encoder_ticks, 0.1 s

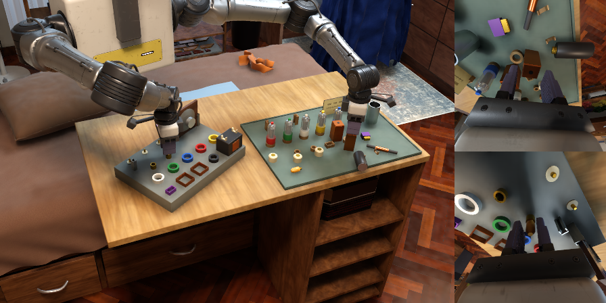R joints 97 -8 -127 128 70 -56 -114, 225 37 866, 0 0 -100, -96 27 0, 24. L joints 48 76 -62 84 81 -76 50, 454 583 878, 0 0 -100, 68 -73 0, 44. Torso joints 346. Base. Camera 1344 -492 1829, -65 43 -62, 54 84 1
3151,1954,601,3500,2847,1409,745,24,2590,2912,1342,3009,2974,1188,2621,44,346,0,0,2048

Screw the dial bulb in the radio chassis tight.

3165,1944,593,3500,2849,1427,509,24,2590,2912,1342,3009,2974,1189,2620,44,347,0,0,2048
